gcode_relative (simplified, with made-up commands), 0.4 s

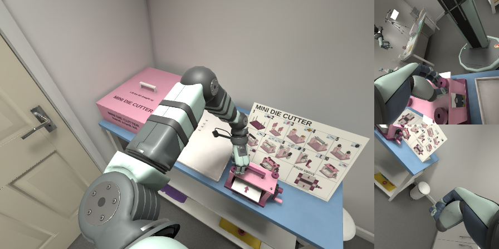R 394 -412 243, -1 0 -100, 94 35 -1, 0, tips 18 37 68, 15 38 104, 5 37 62, -9 34 56. L 476 245 123, 2 -1 -100, 44 90 0, 16, tips 14 -25 104, 20 -57 106, 5 -51 105, -9 -35 47. Base. Head 54 46. Camera 106 64 756, 40 57 -72, 81 -58 -1

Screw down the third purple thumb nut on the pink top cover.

T2 G91 G1 X0.3 Y-0.3 Z1.1 A0.0 B0.1 C-9.4 S1.0
T2 M100 (thumb) -1.2 -1.1 -0.1
T2 M100 (index) 0.2 1.3 0.0
T2 M100 (ring) 0.0 -1.0 -0.9
